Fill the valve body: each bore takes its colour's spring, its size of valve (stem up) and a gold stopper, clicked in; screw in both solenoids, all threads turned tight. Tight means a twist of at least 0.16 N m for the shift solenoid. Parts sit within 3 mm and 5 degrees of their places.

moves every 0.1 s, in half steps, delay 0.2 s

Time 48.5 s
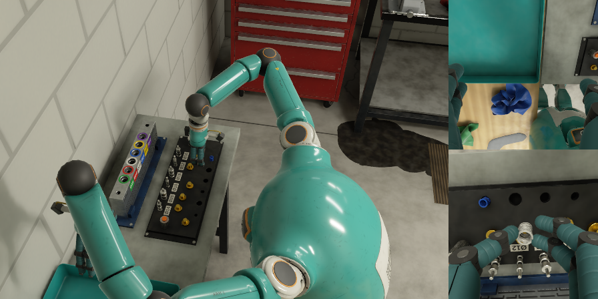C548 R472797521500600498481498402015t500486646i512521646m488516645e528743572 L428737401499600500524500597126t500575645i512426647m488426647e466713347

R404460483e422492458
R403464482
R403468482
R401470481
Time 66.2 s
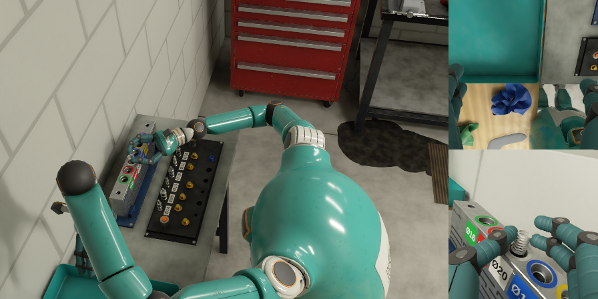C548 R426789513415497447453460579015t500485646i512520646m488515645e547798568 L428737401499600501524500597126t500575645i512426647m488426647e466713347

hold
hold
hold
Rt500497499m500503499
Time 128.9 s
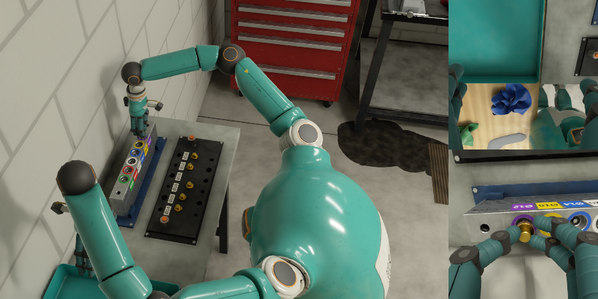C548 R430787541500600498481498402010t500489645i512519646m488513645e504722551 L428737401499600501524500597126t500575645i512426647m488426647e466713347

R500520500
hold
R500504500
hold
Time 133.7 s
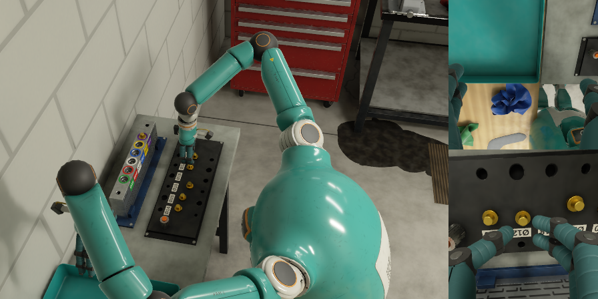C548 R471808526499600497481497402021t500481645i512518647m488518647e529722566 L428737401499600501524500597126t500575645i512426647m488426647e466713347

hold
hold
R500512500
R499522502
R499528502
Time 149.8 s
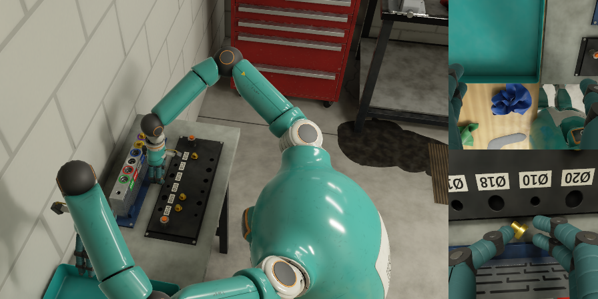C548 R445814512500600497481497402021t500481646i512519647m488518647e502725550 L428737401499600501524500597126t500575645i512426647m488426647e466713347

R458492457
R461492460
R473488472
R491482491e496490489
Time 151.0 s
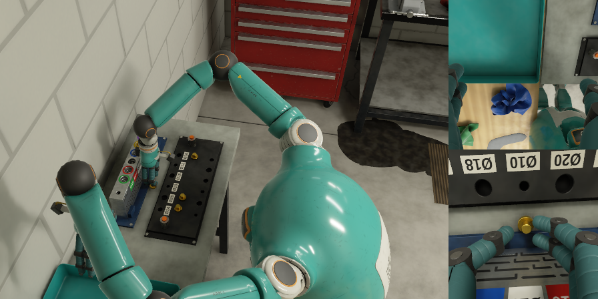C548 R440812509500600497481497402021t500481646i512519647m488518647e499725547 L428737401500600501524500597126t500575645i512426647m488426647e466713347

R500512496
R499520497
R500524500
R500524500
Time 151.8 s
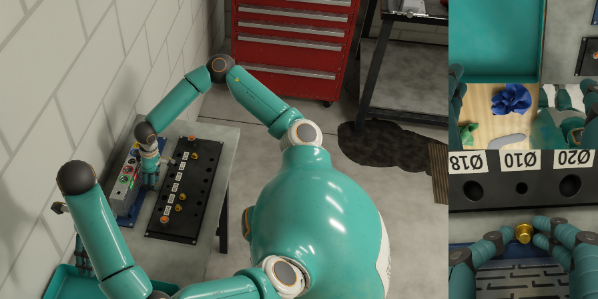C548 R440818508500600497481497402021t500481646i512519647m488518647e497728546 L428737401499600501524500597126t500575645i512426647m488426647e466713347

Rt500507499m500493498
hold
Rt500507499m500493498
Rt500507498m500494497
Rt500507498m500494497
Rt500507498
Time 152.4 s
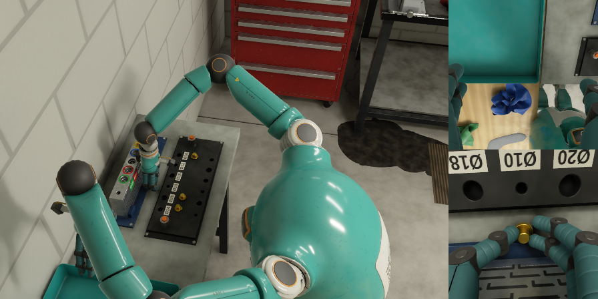C548 R440818508500600497481497402011t500487645i512519647m488513645e497728546 L428737401499600501524500597126t500575645i512426647m488426647e466713347

Rm500494498
Rm500493498
hold
hold
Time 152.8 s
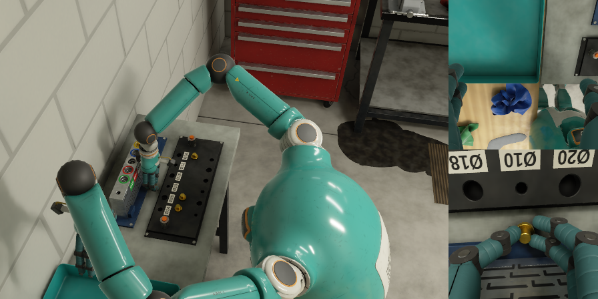C548 R440818508500600497481497402010t500489645i512519647m488513645e497728546 L428737401499600501524500597126t500575645i512426647m488426647e466713347

R500480500
R500456500
R499432502e518466499 Le499500502
R498416505e521460498
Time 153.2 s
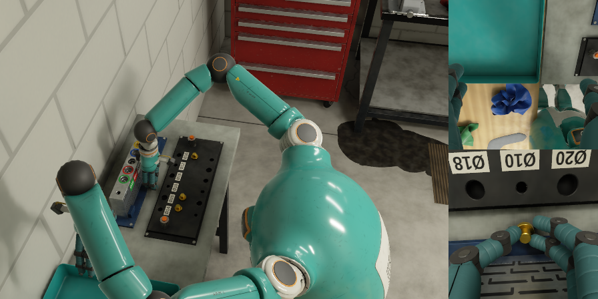C548 R439813508499600497481497402010t500489645i512519647m488513645e498726547 L428737401500600501524500597126t500575645i512426647m488426647e466713347

R494404508e522462499
R488402512e517468497
R479410521e510476493
R468418532e503480488
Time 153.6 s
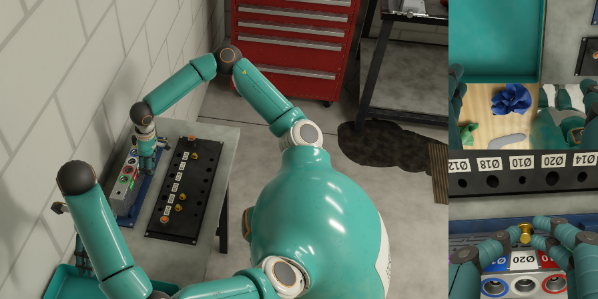C548 R438794510499600497481497402010t500489645i512519647m488513645e503718546 L428737401500600501524500597126t500575645i512426647m488426647e466713347

R455454546
R447486555
R461518542
R479532521
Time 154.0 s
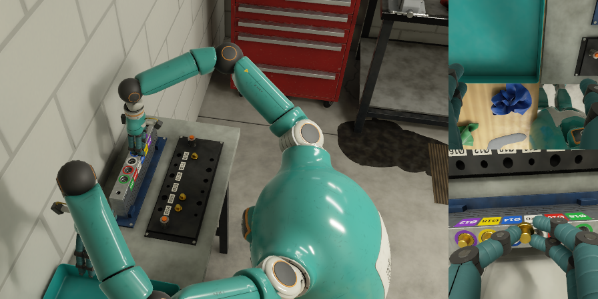C548 R429782519500600497481497402010t500489645i512519647m488513645e501718544 L428737401499600501524500597126t500575645i512426647m488426647e466713347

R492524507
hold
hold
hold
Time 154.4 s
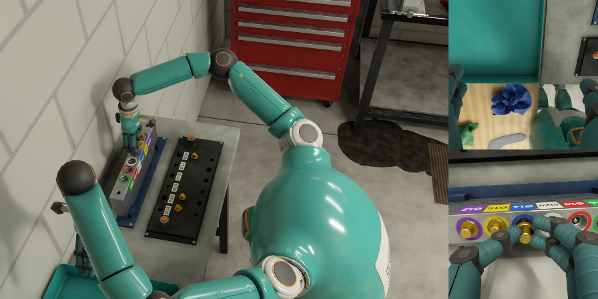C548 R427787522500600497482497402010t500489645i512519647m488513645e499721544 L428737401499600501524500597126t500575645i512426647m488426647e466713347

R502508501502500501500
R502514501501500503500
R500520500
R500520500
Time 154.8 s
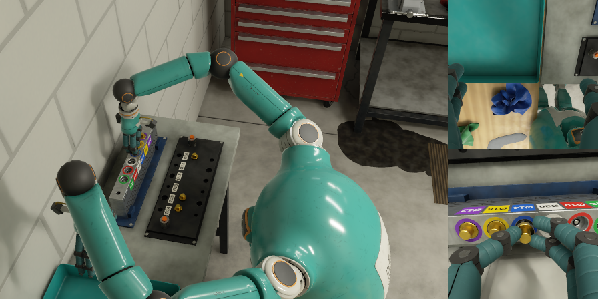C548 R427789522498600497482497402010t500489645i512519647m488513645e499721544 L428737401499600501524500597126t500575645i512426647m488426647e466713347

R500512500
hold
hold
Rt500497499m500503499
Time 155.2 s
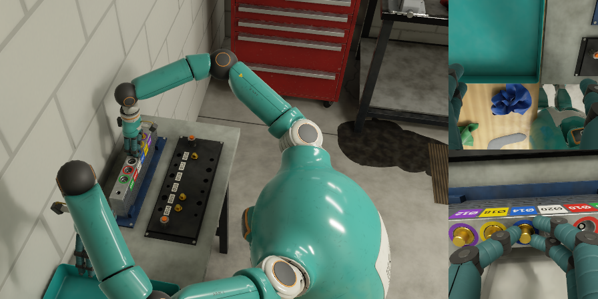C548 R427791522498600497482497402009t500489645i512519647m488513645e499722545 L428737401500600501524500597126t500575645i512426647m488426647e466713347

hold
Rt500497499
Rt500496500m500504500
Rt500494501m500505501
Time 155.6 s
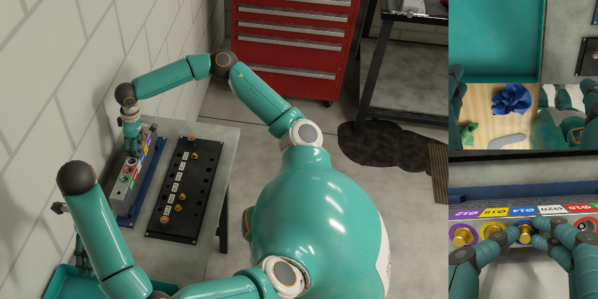C548 R427791522498600497482497402013t500487644i512519647m488516644e499722545 L428737401499600501524500597126t500575645i512426647m488426647e466713347

Rt500494501m500503501
Rt500496501m500501501
hold
Rt500499501m500500501
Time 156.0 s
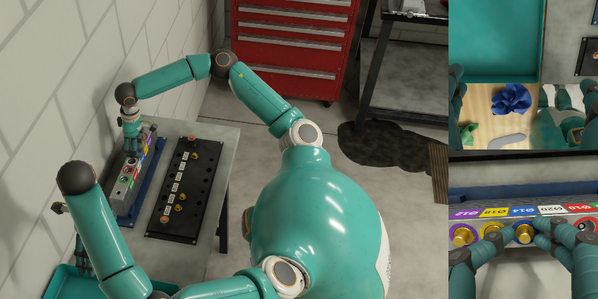C548 R427791522498600497482497402022t500480645i512519647m488520646e499722545 L428737401499600501524500597126t500575645i512426647m488426647e466713347

Rt500499501
Rt500498501m500500501
Rt500497501
R499498502
R499482502498500499500t500497501
R498464499496500498500e502488495
R491470481t500499500e495486482
R482488461t500501499e482494472
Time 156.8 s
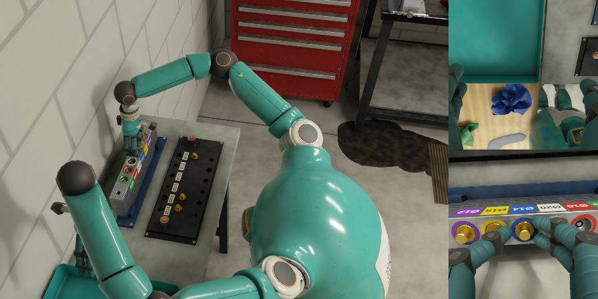C548 R426786522499600496481496402025t500477646i512519647m488520647e499721544 L428736401499600501524500597126t500575645i512426647m488426647e466713347

R487508470t500502499e485502480
R493510490
R500518500
R502520501
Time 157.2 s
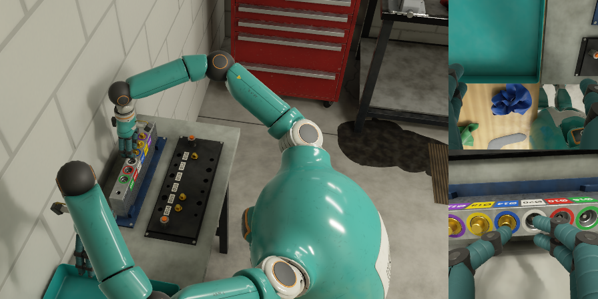C548 R424787517499600496482496402023t500479645i512519647m488520647e496721540 L428737401500600501524500597126t500575645i512426647m488426647e466713347

R503528499
R501538498498500499500
R501536498
hold
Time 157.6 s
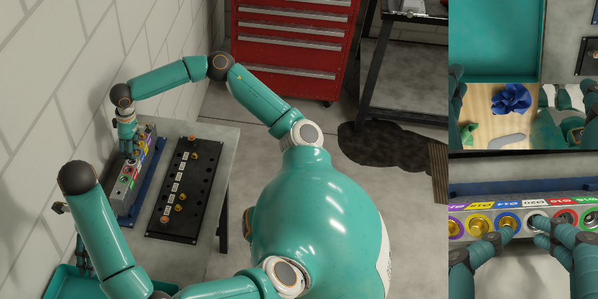C548 R424788517498600497481496402022t500480644i512519647m488520647e496721541 L429737401499600501524500597126t500575645i512426647m488426647e466713347

Rt500499502
R502534496
R502530496m500499500
R502512496t500498502i500498500m500498500
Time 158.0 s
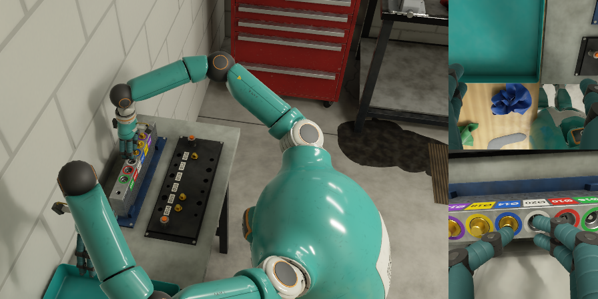C548 R424788517498600497481497402021t500481643i512519647m488520647e496722541 L429737401499600501524500597126t500575645i512426647m488426647e466713347

R503488497t500501501i500496499m500496499
R518458504t500505499i500493498m500493498
R539432515t500506498e542462523
R568450529t500499502i500503501m500503501e562460541
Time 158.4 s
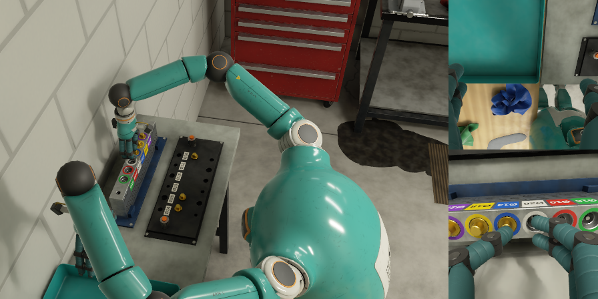C548 R425785517499600496482496402017t500482644i512515646m488516646e497720542 L428737401500600501524500597126t500575645i512426647m488426647e466713347

R586486537
R593514542501500498500t500496502
R591530541
R590536539
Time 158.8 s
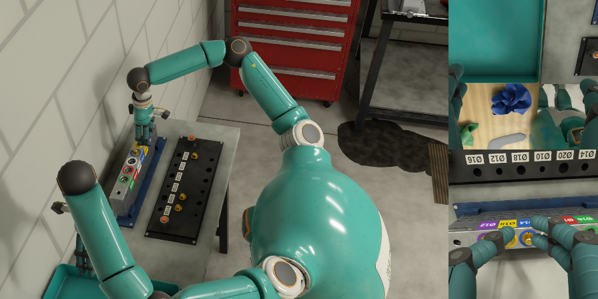C548 R445780526499600496482496402020t500481646i512517647m488518647e513715553 L428737401500600501524500597126t500575645i512426647m488426647e466713347

R588544538i500501500e579514549
R583554535
R577562533501500498500
R567572531
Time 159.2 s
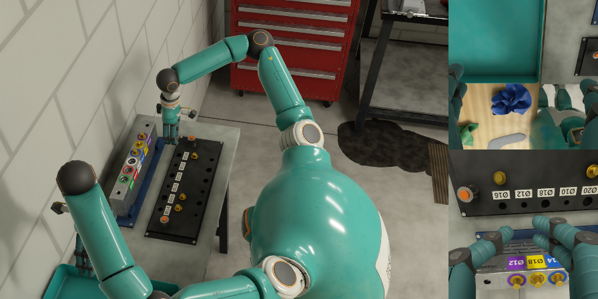C548 R462789533499600496482496402021t500480646i512518647m488518647e530719564 L428737401499600501524500597126t500575645i512426647m488426647e466713347

R555578523
R535572514
R515554507
R504530502
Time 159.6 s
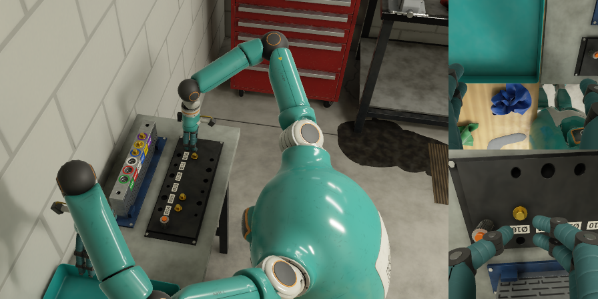C548 R474806538499600497482496402021t500480646i512518647m488519647e539725570 L428736401499600501524500597126t500575645i512426647m488426647e466713347

hold
R500502500502500501500
hold
hold
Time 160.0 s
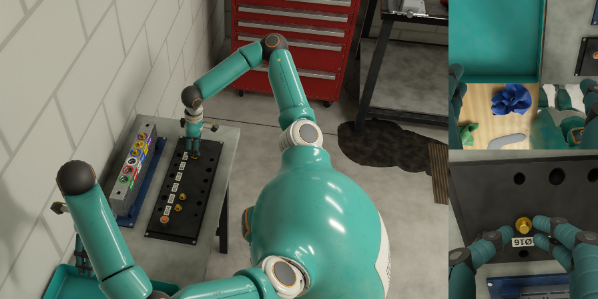C548 R474809538499600497481497402021t500480646i512518647m488519647e539726570 L428737401499600501524500597126t500575645i512426647m488426647e466713347

R498510499
R498522499
R500528500e488500497
R501526503
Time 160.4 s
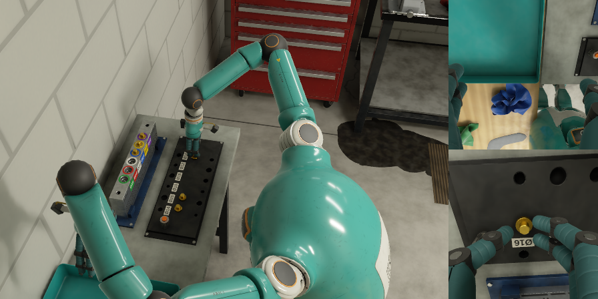C548 R474811538499600497481497402021t500480646i512518647m488519647e538727570 L428737401499600501524500597126t500575645i512426647m488426647e466713347

R499514502
R500506500
hold
hold
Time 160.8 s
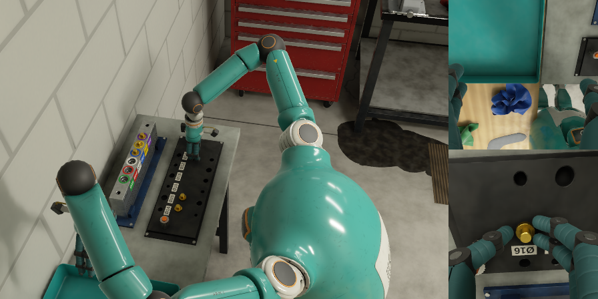C548 R474814538499600497481497402021t500480646i512518647m488519647e536727570 L428737401499600501524500597126t500575645i512426647m488426647e466713347

Rt500503501m500497501
Rt500507499m500493498
Rt500507498
Rt500508498m500493498
Rt500507498m500494497
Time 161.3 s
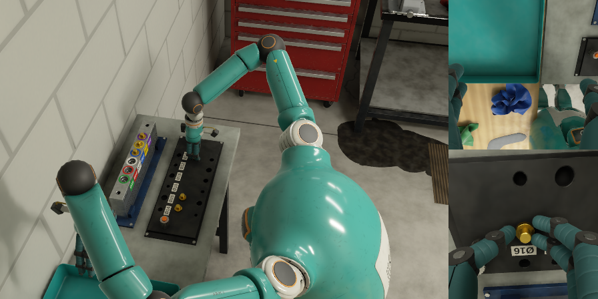C548 R474814538499600497481497402013t500486645i512518647m488513645e536727570 L428737401499600501524500597126t500575645i512426647m488426647e466713347

Rm500494498
Rt500506498
hold
Rt500506499
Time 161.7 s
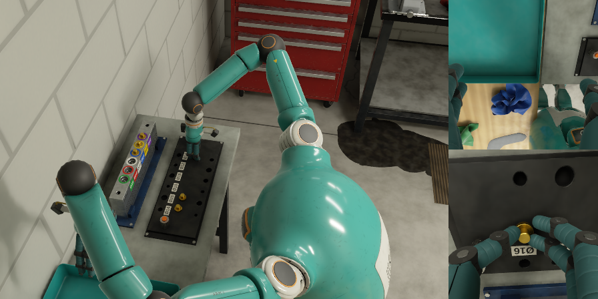C548 R474814538499600497481497402010t500489644i512518647m488513645e536727570 L428737401499600501524500597126t500575645i512426647m488426647e466713347

Rt500505499m500493497
hold
hold
R500476500
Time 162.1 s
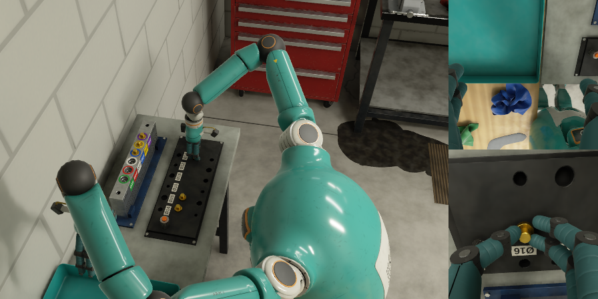C548 R474814538499600497481497402009t500489645i512518647m488513645e536727570 L428737401499600501524500597126t500575645i512426647m488426647e466713347

R495452498
R472434485
R447428472
R429432463e437466465
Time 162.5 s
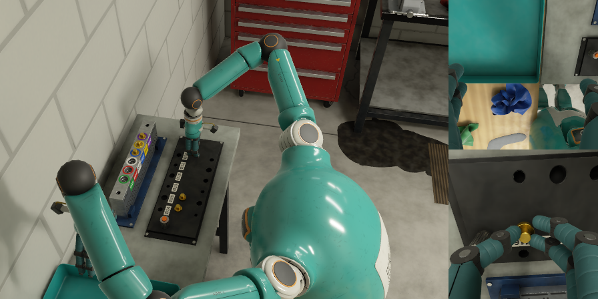C548 R471805537499600497481497402009t500489645i512518647m488513645e537725569 L428737401499600501524500597126t500575645i512426647m488426647e466713347

R418442458e426466455
R413450454e421474451
R411456453e421482447
R408460452e422484440
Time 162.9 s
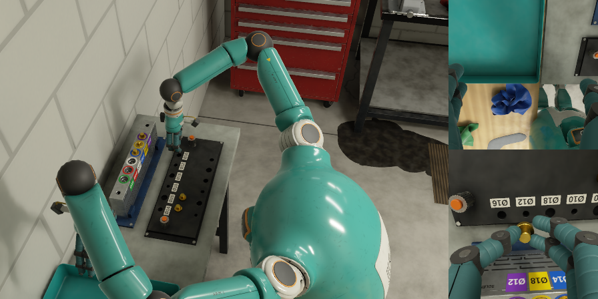C548 R455792528499600497481497402009t500489645i512518647m488513645e522718560 L428737401500600500524500597126t500575645i512426647m488426647e466713347

R408466452
R408472452
R413486454
R436504467
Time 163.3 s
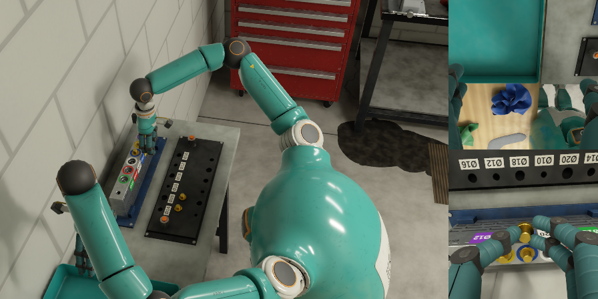C548 R432784516500600497482497402009t500489645i512518647m488513645e504717547 L428737401499600500524500597126t500575645i512426647m488426647e466713347

R461520480
R483518494
hold
hold
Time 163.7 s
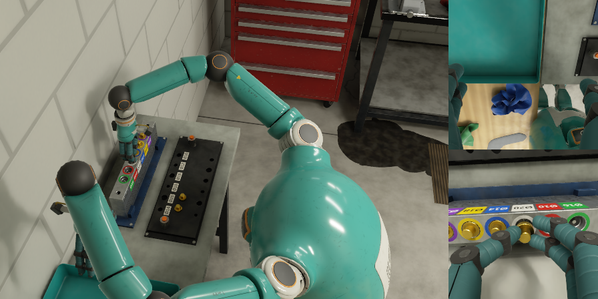C548 R425787513500600497481497402009t500489645i512518647m488513645e495721539 L428737401500600500524500597126t500575645i512426647m488426647e466713347

hold
R500508500
R500516500501500498500e497502497
R502520501e495502496
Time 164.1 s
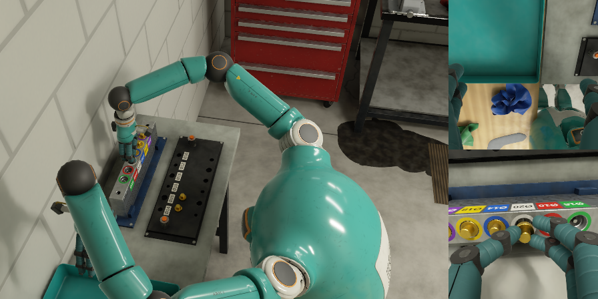C548 R425787513499600497482497402009t500489645i512518647m488513645e495721539 L428737401499600501524500597126t500575645i512426647m488426647e466713347

R500518500
hold
R502506501
hold
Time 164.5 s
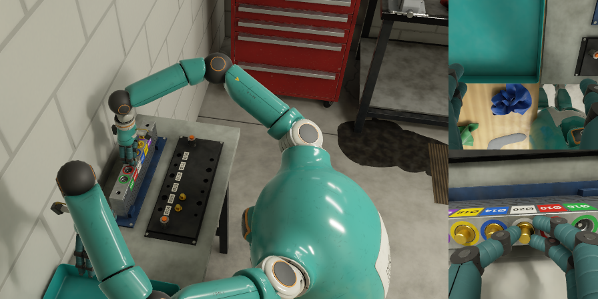C548 R425791513500600498482498402010t500489645i512518647m488513645e495721539 L428737401500600501524500597126t500575645i512426647m488426647e466713347

hold
Rt500497499m500503499
R500500500
Rt500497499
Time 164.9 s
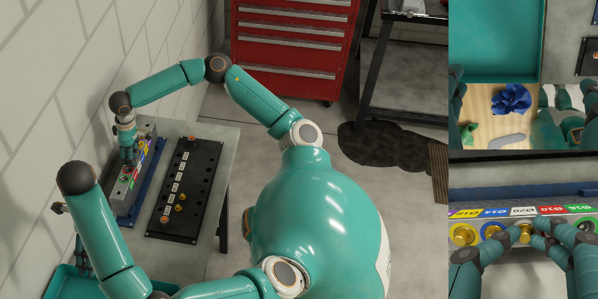C548 R425791513500600498482498402012t500488645i512518647m488514645e495722539 L428737401499600501524500597126t500575645i512426647m488426647e466713347

Rt500496500m500504500
Rt500494501m500505501
Rm500504501
Rt500496501m500501501
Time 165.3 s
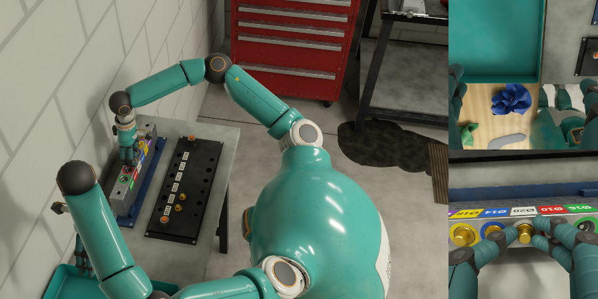C548 R425791513500600498482498402018t500484645i512518647m488518644e495722539 L428737401499600501524500597126t500575645i512426647m488426647e466713347

Rm500500501
hold
Rt500498500m500500501
hold
Rt500497501
R500496500t500497501
R500480500497500501500t500497501
R498466499495500502500
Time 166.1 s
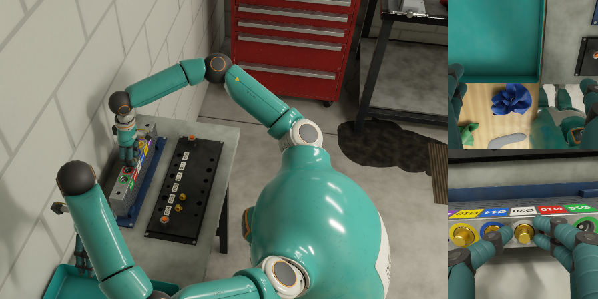C548 R425791513500600498482498402022t500480645i512518647m488519646e495722539 L428737401499600501524500597126t500575645i512426647m488426647e466713347

R491472481t500501500
R483490464
R487504470
R494512489
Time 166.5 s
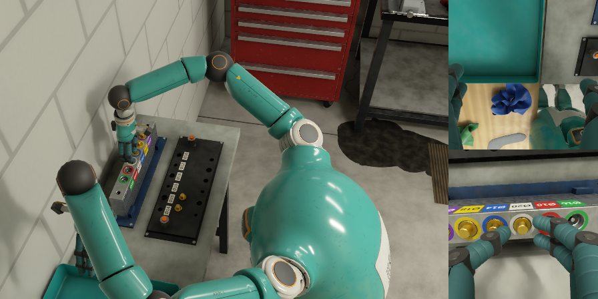C548 R423786509499600495482495402024t500478646i512518647m488519646e494721537 L428737401499600500524500597126t500575645i512426647m488426647e466713347

R500518500
R502524501e500502500
R502530501
R500536500t500499500
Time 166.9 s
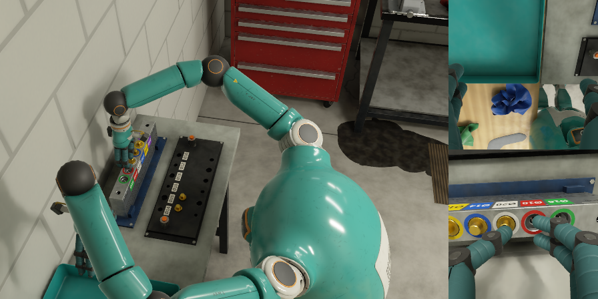C548 R422787507499600495482495402022t500480645i512518647m488519646e493721536 L428737401499600501524500597126t500575645i512426647m488426647e466713347

R500536500
Rt500498502
hold
R500532496
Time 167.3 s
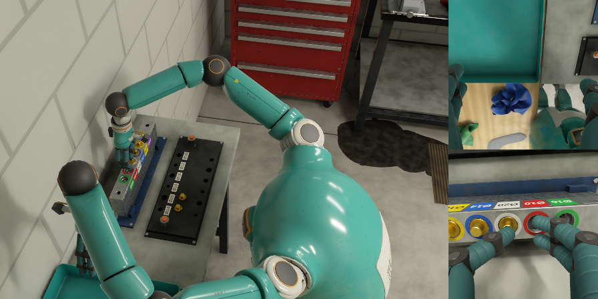C548 R423788508498600497481496402019t500483642i512518647m488519646e493721536 L429737401499600501524500597126t500575645i512426647m488426647e466713347

R500528496m500499500
R500510496t500496502i500498499m500498499
R502486495t500500502i500495499m500496499
R520458489496504500500t500504500i500493498m500494498
R544440485497508501500e536456516
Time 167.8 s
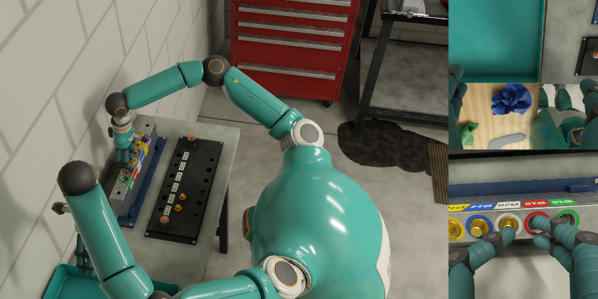C548 R423788508499600497482497402020t500481643i512518646m488518646e493721536 L428737401500600500524500597126t500575645i512426647m488426647e466713347

R572468478500508500500t500498501i500504501m500503501e548456526
R590510471500508500500t500496502e548470535
R593538470500510500500m500504502e544482538
R588550472501510498500e533490528
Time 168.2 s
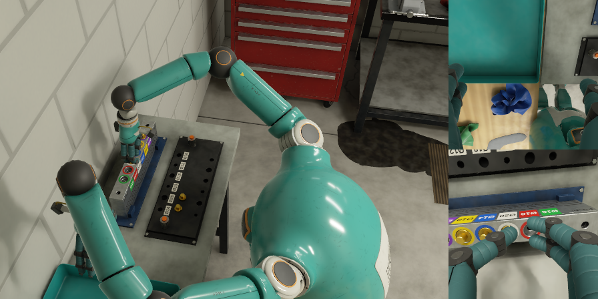C548 R437782502498600496476496403017t500482645i512516646m488517646e502713541 L428737401499600501524500597126t500575645i512426647m488426647e466713347

R586558471501508498500e525496522
R583564472501508498500e515502516
R578566474500508500500e510502511
R570570477499508497500e500506504
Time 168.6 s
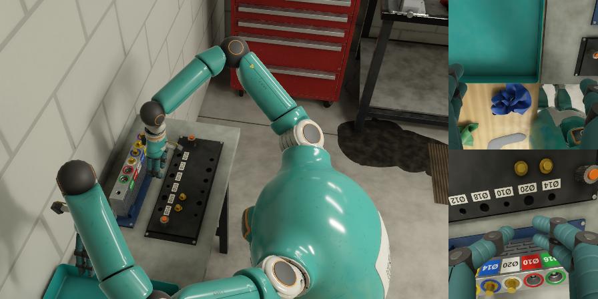C548 R455794496498600497469497405021t500481645i512518646m488519647e508712546 L428737401500600501524500597126t500575645i512426647m488426647e466713347

R549564485499510497500
R524550491500508500500
R509528495500504500500
R503512499
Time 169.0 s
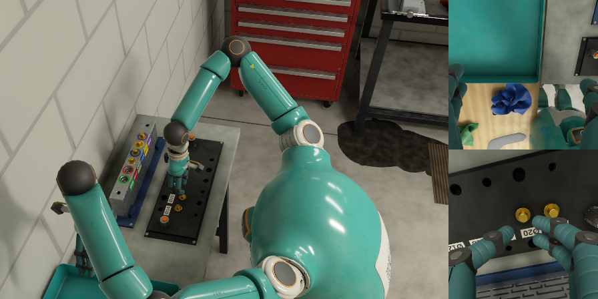C548 R466807493498600497463497407021t500481645i512518647m488518647e507713547 L428737401499600501524500597126t500575645i512426647m488426647e466713347

hold
hold
R500510500
R500522500
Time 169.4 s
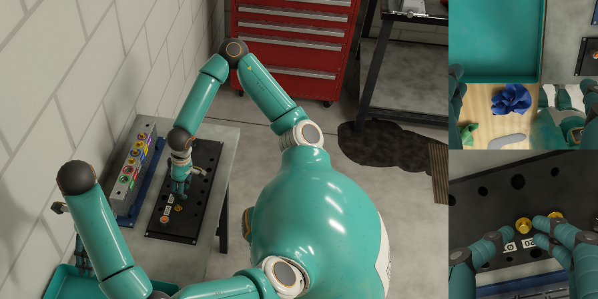C548 R466808493499600497463497407021t500481645i512518647m488518647e506714547 L428737401499600501524500597126t500575645i512426647m488426647e466713347

R499528502
R499526502
hold
R502504501
